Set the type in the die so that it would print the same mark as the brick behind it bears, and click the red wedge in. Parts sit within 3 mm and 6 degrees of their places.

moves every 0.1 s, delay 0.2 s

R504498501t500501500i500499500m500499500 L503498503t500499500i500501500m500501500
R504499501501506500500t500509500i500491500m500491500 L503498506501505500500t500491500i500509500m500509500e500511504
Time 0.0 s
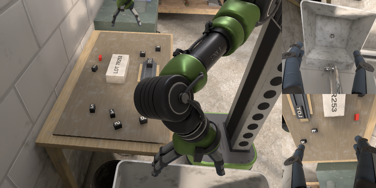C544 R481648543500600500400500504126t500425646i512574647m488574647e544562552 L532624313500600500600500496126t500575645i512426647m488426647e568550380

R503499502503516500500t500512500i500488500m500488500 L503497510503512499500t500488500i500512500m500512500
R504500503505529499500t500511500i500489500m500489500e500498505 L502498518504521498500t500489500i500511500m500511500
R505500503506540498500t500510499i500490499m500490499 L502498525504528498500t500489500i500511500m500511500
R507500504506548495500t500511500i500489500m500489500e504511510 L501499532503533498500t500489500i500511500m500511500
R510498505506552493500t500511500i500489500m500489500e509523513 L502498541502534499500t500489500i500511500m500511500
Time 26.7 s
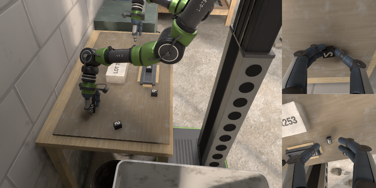C544 R495668543500600500522500598048t500467645i512532647m488532647e575617519 L448694427500600500478500403024t500521645i512483646m488477647e530609422

hold
Lt500491497m500514496
hold
hold
L503488502500501500500
L508477506499503500500
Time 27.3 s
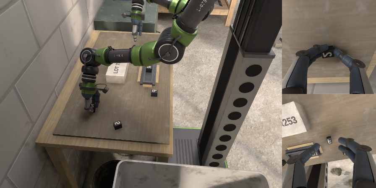C544 R495668543500600500522500598048t500467645i512532647m488532647e575617519 L448694427500600500478500403019t500519644i512490644m488476647e530609422

L521469520499512498500
L535469534499521496500
L546475546501531495500
L550481550502536494500
L552487551503540494500
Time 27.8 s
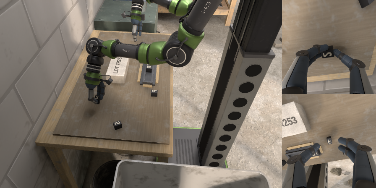C544 R495668543500600500522500598048t500467645i512532647m488532647e575617519 L455684435503600499463500407019t500519644i512490644m488476647e538612421

L552491551503542494500
L551494551504543494500
L551496551505544494500
L551497551506545494500
L552499551506545494500
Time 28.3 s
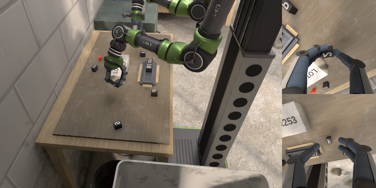C544 R495668543500600500522500598048t500467645i512532647m488532647e575617520 L477679457511599498417508445019t500519644i512490644m488476647e555616419

L552500551507544494500
L551502551507543494500
L550505550508540494500
L546509547508536495500
L535515535506525496500
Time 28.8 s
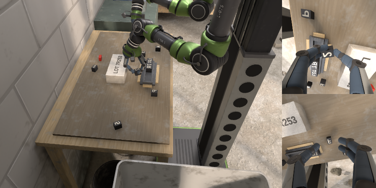C544 R495668543500600500522500598048t500467645i512532647m488532647e575617520 L499679479517598497402518508019t500519644i512490644m488476647e563617415

L522520522504514497500t500492498
L510517510503505498500
L504511504502502499500
L501504500
L501502499
